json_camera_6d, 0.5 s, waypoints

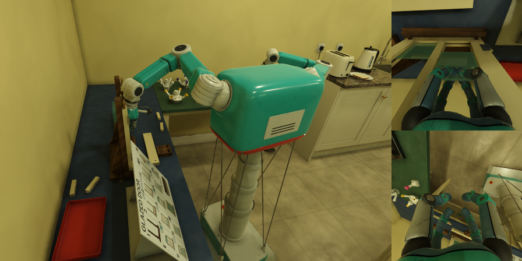R 377 -291 1489, -33 67 67, -23 63 -74, 30, tips 0 -22 123, 22 0 123, 0 22 123, -21 0 123. L -323 -4 1087, -27 82 50, 85 45 -28, 6, tips 0 9 123, 9 0 123, 0 -10 124, -11 0 123. Base. Camera 1585, 7 -83 -55
{"right": {"position": [0.377, -0.291, 1.489], "rotation": [0.915, 0.401, 0.048, -0.235, 0.625, -0.744], "gripper": 0.030, "thumb": [0.000, -0.022, 0.123], "index": [0.022, 0.000, 0.123], "middle": [0.000, 0.022, 0.123], "ring": [-0.021, 0.000, 0.123]}, "left": {"position": [-0.323, -0.004, 1.087], "rotation": [0.457, -0.352, 0.817, 0.848, 0.448, -0.282], "gripper": 0.006, "thumb": [0.000, 0.009, 0.123], "index": [0.009, 0.000, 0.123], "middle": [0.000, -0.010, 0.124], "ring": [-0.011, 0.000, 0.123]}, "base": [0.000, 0.000, 0.000]}

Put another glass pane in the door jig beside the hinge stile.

{"right": {"position": [0.377, -0.291, 1.488], "rotation": [0.915, 0.400, 0.048, -0.235, 0.625, -0.744], "gripper": 0.030, "thumb": [0.000, -0.022, 0.124], "index": [0.022, 0.000, 0.123], "middle": [0.000, 0.021, 0.123], "ring": [-0.021, 0.000, 0.123]}, "left": {"position": [-0.326, 0.045, 1.119], "rotation": [0.456, -0.346, 0.820, 0.846, 0.456, -0.277], "gripper": 0.000, "thumb": [0.000, 0.004, 0.120], "index": [-0.001, -0.001, 0.118], "middle": [-0.001, 0.001, 0.118], "ring": [-0.003, -0.001, 0.119]}, "base": [0.000, 0.000, 0.000]}
